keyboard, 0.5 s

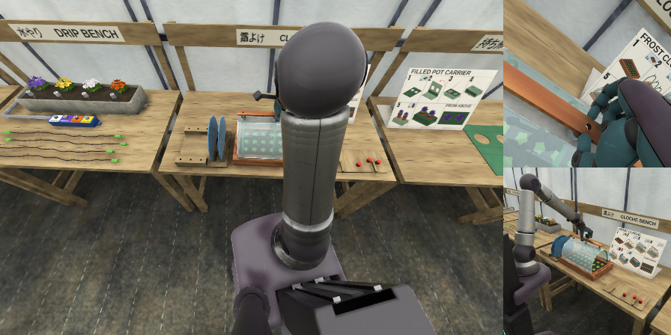R 107 559 588, -1 100 2, 4 -2 100, 10, tips 17 29 106, 18 64 108, 6 44 66, -10 41 59, -21 40 54. Base. Camera 787, 0 86 51, 100 0 0

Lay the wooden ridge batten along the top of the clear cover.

> f5 x3
